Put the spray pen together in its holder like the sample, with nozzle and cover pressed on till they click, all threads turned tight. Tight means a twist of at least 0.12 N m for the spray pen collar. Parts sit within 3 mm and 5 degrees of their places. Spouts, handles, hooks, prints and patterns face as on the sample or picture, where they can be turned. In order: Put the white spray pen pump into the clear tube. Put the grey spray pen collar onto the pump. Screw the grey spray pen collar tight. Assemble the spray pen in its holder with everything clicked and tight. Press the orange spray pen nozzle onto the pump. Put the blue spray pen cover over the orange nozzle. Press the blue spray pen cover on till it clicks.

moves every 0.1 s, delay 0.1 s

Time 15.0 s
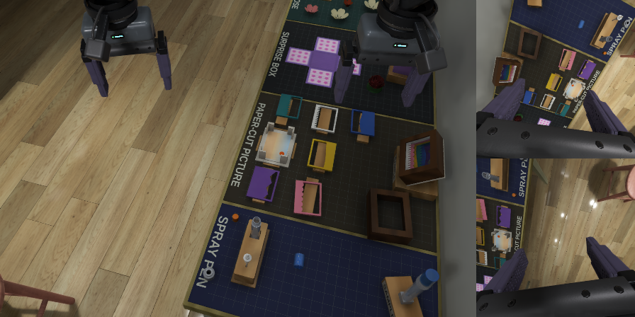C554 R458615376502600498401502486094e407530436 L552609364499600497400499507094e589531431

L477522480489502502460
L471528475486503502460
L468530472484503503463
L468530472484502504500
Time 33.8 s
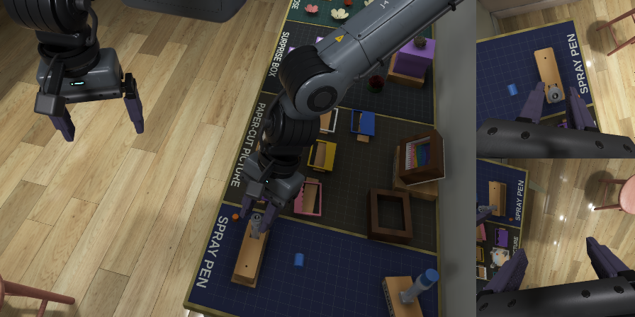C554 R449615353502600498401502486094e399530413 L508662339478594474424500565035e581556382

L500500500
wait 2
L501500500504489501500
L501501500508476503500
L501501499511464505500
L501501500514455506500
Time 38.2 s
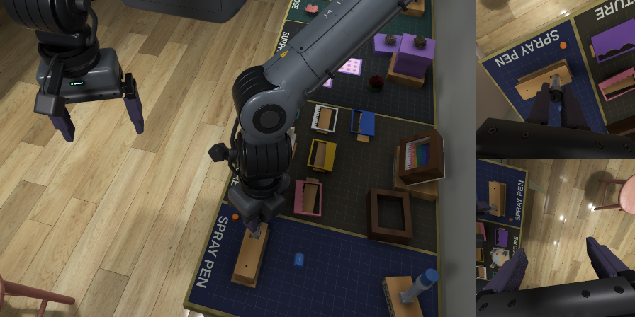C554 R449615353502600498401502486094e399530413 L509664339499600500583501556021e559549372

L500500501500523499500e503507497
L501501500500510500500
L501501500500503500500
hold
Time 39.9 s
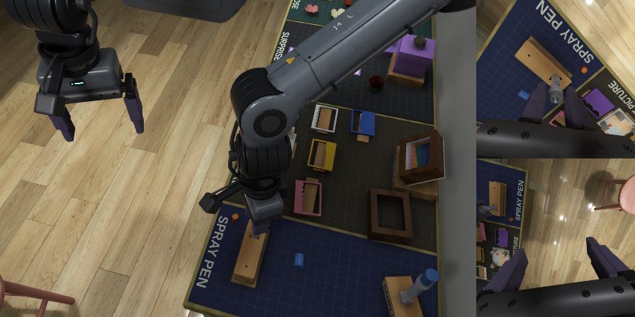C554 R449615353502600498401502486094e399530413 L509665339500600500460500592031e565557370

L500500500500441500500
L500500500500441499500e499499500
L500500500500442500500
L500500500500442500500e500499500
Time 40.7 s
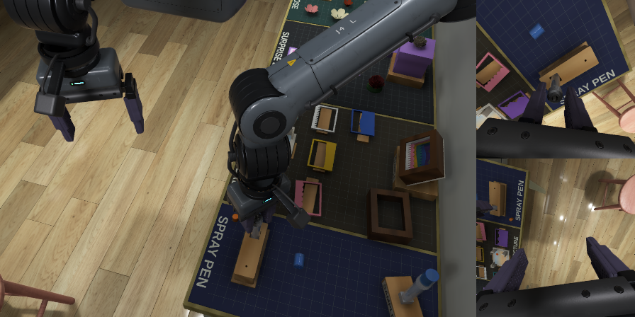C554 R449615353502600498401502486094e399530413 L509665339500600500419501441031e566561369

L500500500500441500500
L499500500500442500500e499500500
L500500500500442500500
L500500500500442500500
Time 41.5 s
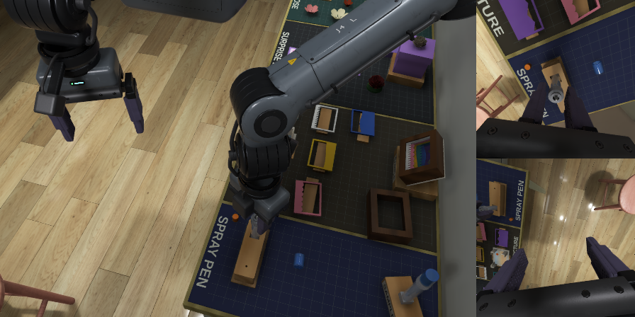C554 R449615353502600498401502486094e399530413 L509665339500600500575500434031e566560370

L500500500500455500500
L501500500500469500500
L500500500500484500500
hold
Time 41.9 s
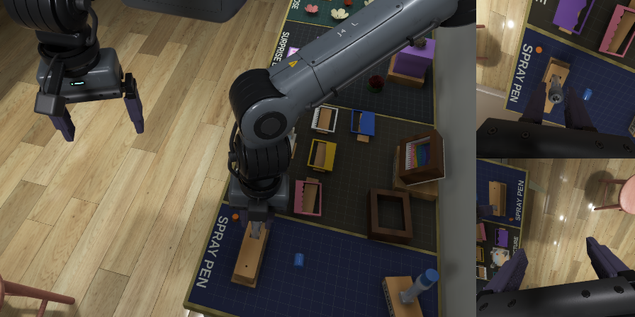C554 R449615353502600498401502486094e399530413 L509665339500600500600500496030e567562370

hold
hold
hold
L500500500500525500500
L500500500500550500500
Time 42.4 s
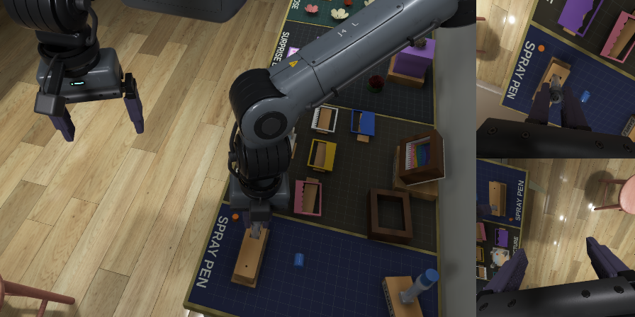C554 R449615353502600498401502486094e399530413 L509665339500600500600500500021e567562369

L500500500500558500500e497493501
L500500500500558500500
L500500500500558500500
L500500500501558500500
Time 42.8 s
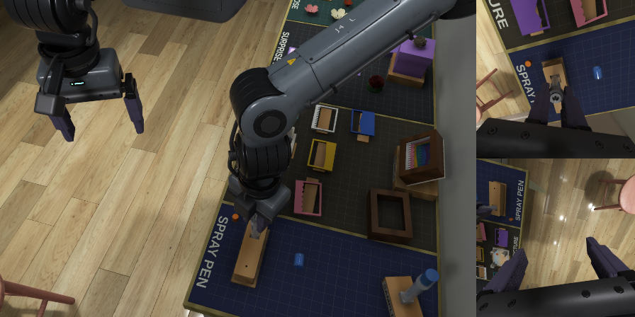C554 R449615353502600498401502486094e399530413 L509665339500600500569500427021e565559370

L500500500501558500500
L500500500500558501500e496493501
L500500500500559501500
L500500500500559500500
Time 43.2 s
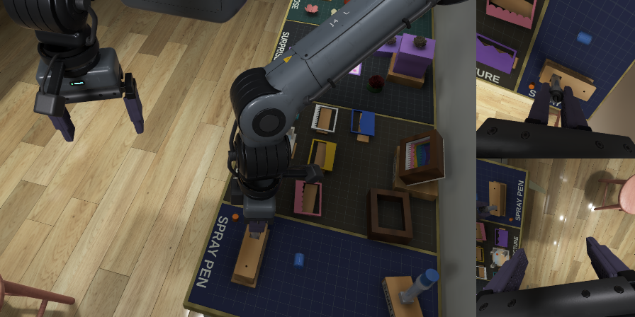C554 R449615353502600498401502486094e399530413 L509665339500600500487500401021e563555370

L500500500500558500500
L500500500500558500500e496495501
L500500500501559500500e501502500
L500500500501558500500
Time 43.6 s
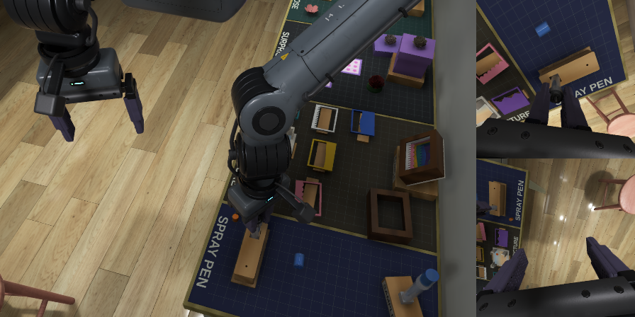C554 R449615353502600498401502486094e399530413 L509665339500600500414500449021e560551371

L500500501500558500500e502502500
L500500501500559500500
L501501500501559500500e502502499
L501501500501558500500e502502499
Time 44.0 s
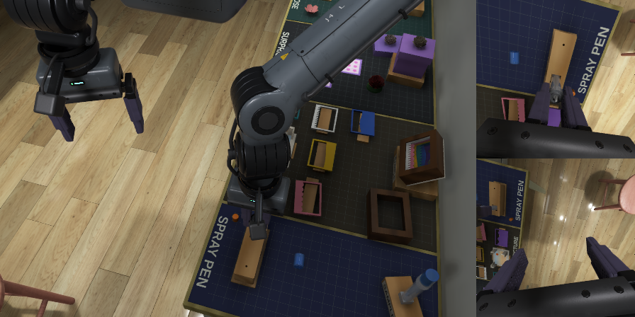C554 R449615353502600498401502486094e399530413 L509665339500600500403500524021e560551371

L501500500500558500500e498498500
L500500500500558500500e500500500
L500500500501558500500
L500500500501559500500e500501500
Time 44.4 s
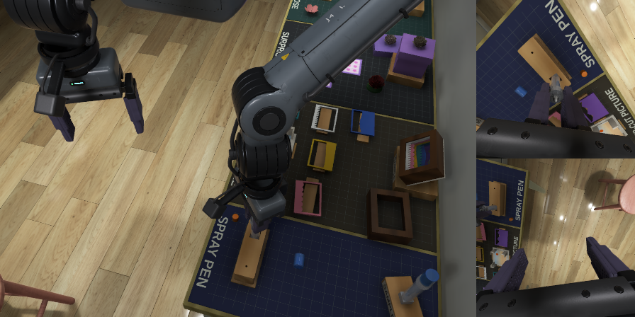C554 R449615353502600498401502486094e399530413 L509665339500600500468500595021e561551371

L500500500500559500500e501502500
L501501500500558500500e499499500
L501500500500558500500e501500500
L500500500500556500510
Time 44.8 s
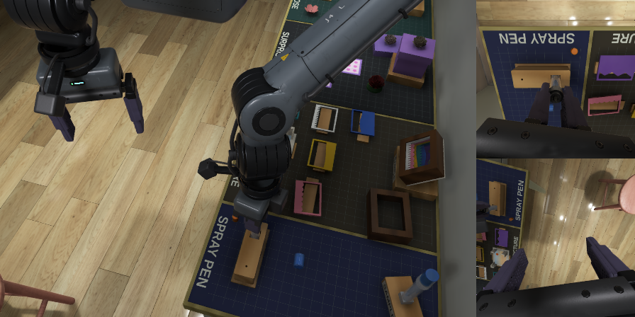C554 R449615353502600498401502486094e399530413 L509665339500600500554500584021e560551371

L500500500500545500500
L500500500500531500500e495496500
L500500500500516499500
L500500500500505499500
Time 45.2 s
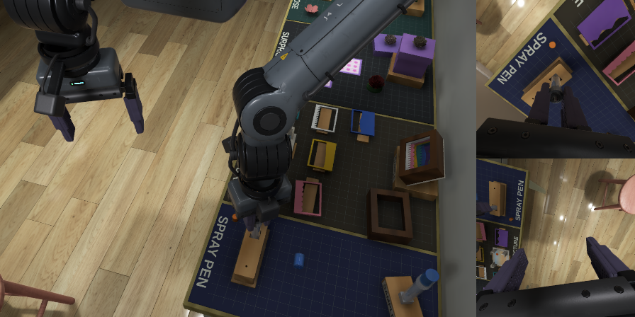C554 R449615353502600498401502486094e399530413 L509665339500600500595500531021e559549371

hold
hold
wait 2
L500500500500475500500
L500500500500450500500
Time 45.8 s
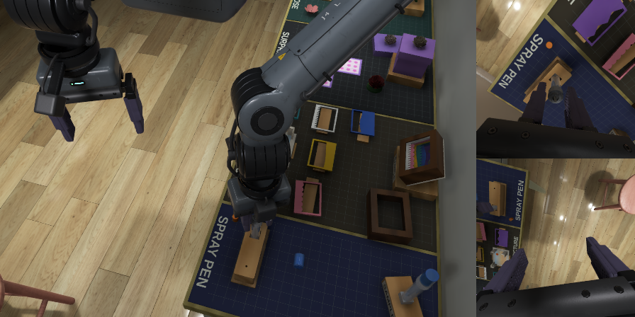C554 R449615353502600498401502486094e399530413 L509665339501600500596499527031e558549371

L500500500500442500500e511512499
L500500500499442500500
L500500500499442500500
L500500500500442500500e507511498
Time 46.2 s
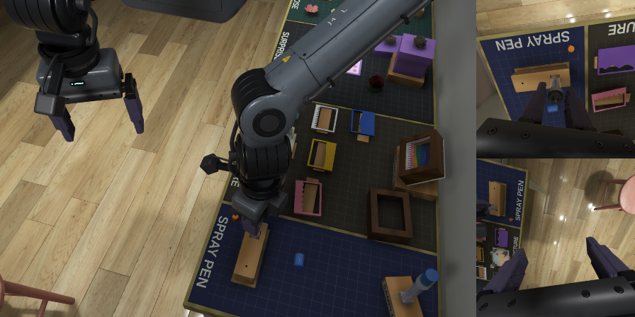C554 R449615353502600498401502486094e399530413 L509665339500600500546500589031e562553371

L500500500500442500500
L500500500500441499500
L500500500500441499500e505510498
L500500500500442500500
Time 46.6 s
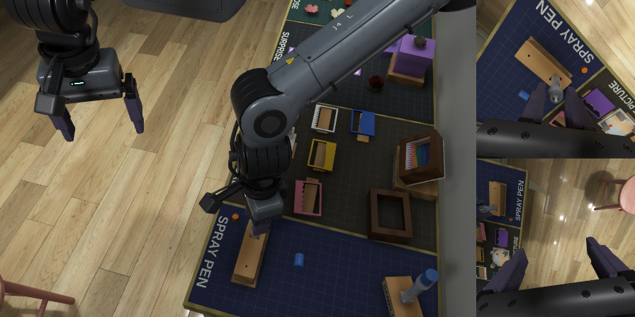C554 R449615353502600498401502486094e399530413 L509665339500600500460500591031e564557370

L500501500499442500500
L500500500499442500500e498499500
L500500500500442500500
L500500500500441500500
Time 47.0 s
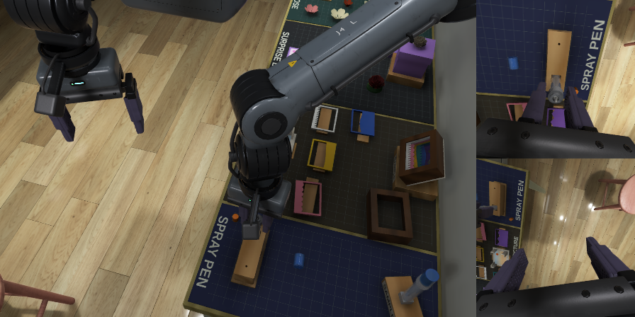C554 R449615353502600498401502486094e399530413 L509665339500600500403500526031e566560370

L500500500500441500500e499500500
L500500501500442499500
L500500500500442499500
L500500500500441500500e499499500
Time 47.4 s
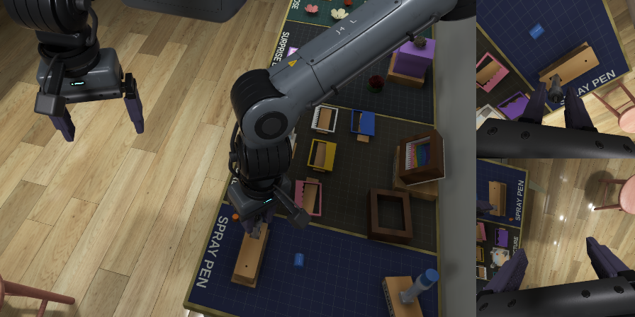C554 R449615353502600498401502486094e399530413 L509665339500600500419500441031e566560370

L500500500500441500500
L500500500500442500500e499499500
L500500500500442500500
L500500500500442499500
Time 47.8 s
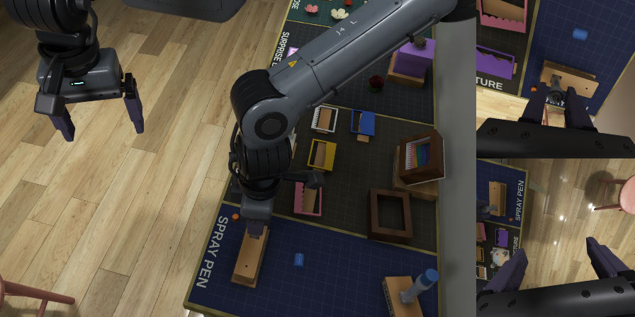C554 R449615353502600498401502486094e399530413 L509665339500600500496500400031e566560370

L500500500500442499500e498498500
L500500500499442500500
L500500500499442500500
L500500500500444500468
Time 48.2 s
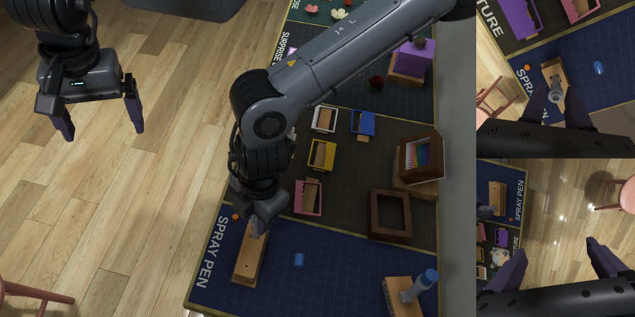C554 R449615353502600498401502486094e399530413 L509665339500600500575500434031e566560370

L499500500500455500500
L500500500500469500500
L500500500500484500500
hold
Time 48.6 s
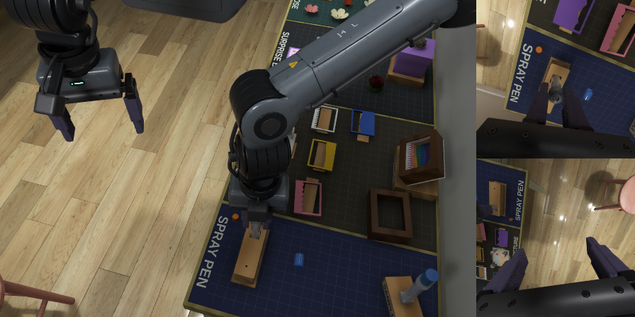C554 R449615353502600498401502486094e399530413 L509665339500600500600500496022e567562369

hold
L500500500500500500500
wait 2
L500500500500525500500
L500500500500550500500
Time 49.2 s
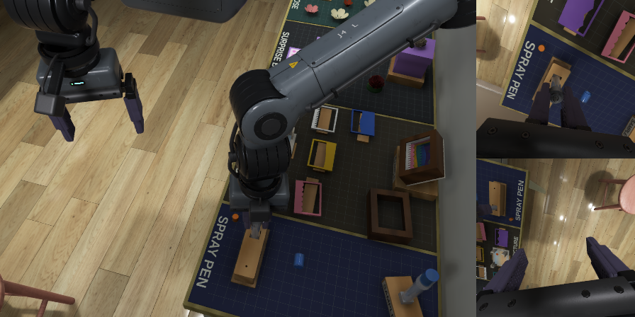C554 R449615353502600498401502486094e399530413 L509665339500600500600500500021e567563369

L500500500500558500500
L500500500500558500500e497492501
L500500500501558500500
L500500500501558500500
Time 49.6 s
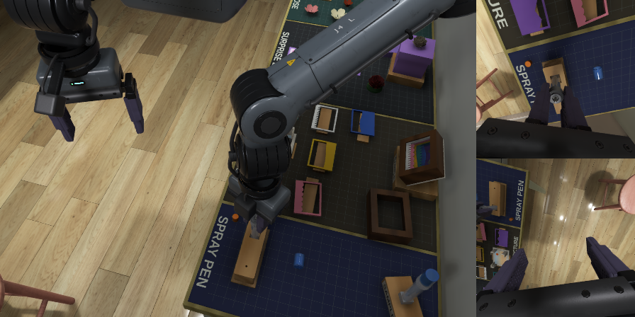C554 R449615353502600498401502486094e399530413 L509665339500600500569500427021e565559370

L500500500500559500500e495492501
L500500500500559500500
L500500500500558500500
L500500500500558500500
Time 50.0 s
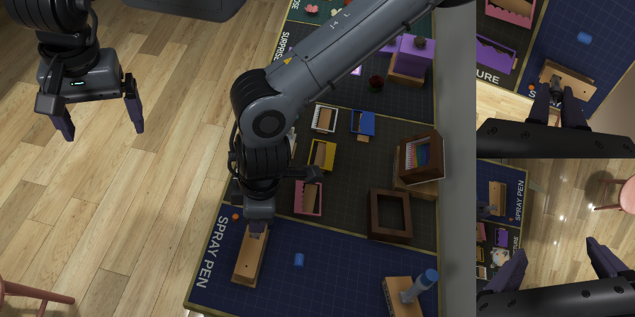C554 R449615353502600498401502486094e399530413 L509665339500600500486500401021e563555370

L500500500501559500500
L500500500501559500500e500497501
L500500500500558501500e503501501
L500500500500558501500e501500501
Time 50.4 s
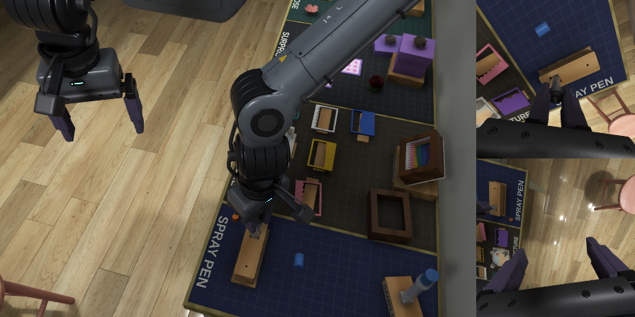C554 R449615353502600498401502486094e399530413 L509665339501600500414501449021e560551371

L500500500500558500500e502502500
L500500500500558500500
L500500500501559500500e501499500
L500500500501559500500e501502499
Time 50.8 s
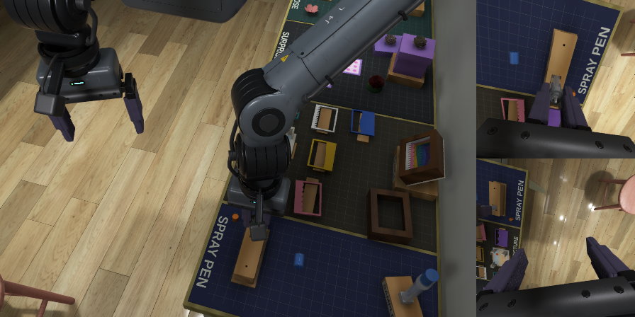C554 R449615353502600498401502486094e399530413 L509665339500600500406500534021e560551371

L500500501500559500500e501501500
L500500501500559500500e501500500
L500500500501559500500e498498500
L501500500501559500500e500501500
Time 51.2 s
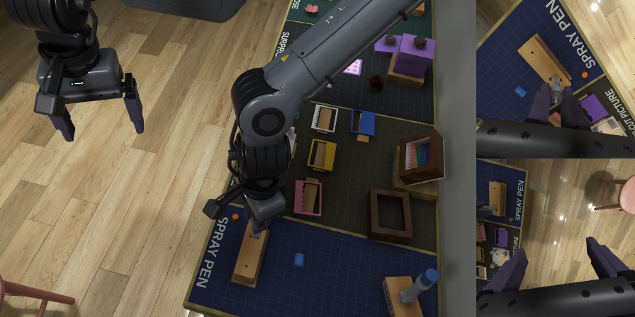C554 R449615353502600498401502486094e399530413 L509665339500600499467501594021e561552371

L501500500500554500500
L500501500500546500500e496496500
L499500500500534500500
L500500501500523500500e501501500
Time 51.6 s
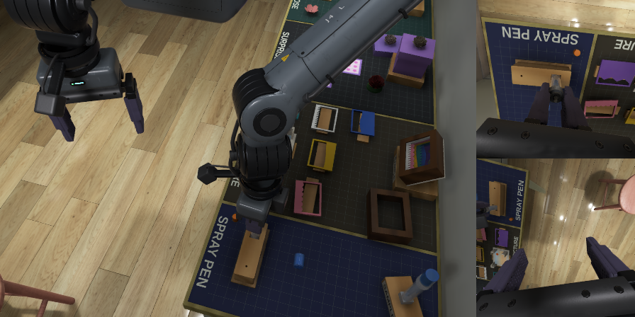C554 R449615353502600498401502486094e399530413 L509665339500600500542500591022e560551371

L500500500500512500500
hold
hold
L500500500500503500515
